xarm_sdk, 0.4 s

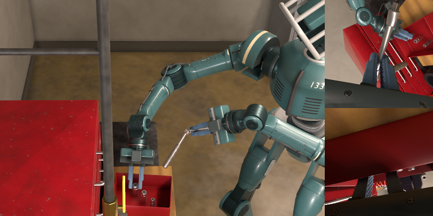R 657 -247 62, 58 47 -66, -62 79 2, 21. L 529 -119 307, 27 -78 -57, 38 63 -68, 7. Camera 1530 587 1426, -58 -49 -65, -67 74 4
right.set_servo_cartesian([657.0, -247.1, 61.9, 178.2, 48.6, -143.2])
right.set_gripper_position(163)
left.set_servo_cartesian([529.1, -119.1, 307.4, -130.0, 27.4, 178.0])
left.set_gripper_position(57)

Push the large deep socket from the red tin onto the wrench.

right.set_servo_cartesian([657.1, -247.1, 76.9, 178.2, 48.6, -143.2])
right.set_gripper_position(0)
left.set_servo_cartesian([529.2, -119.0, 307.8, -130.0, 27.6, 178.0])
left.set_gripper_position(0)
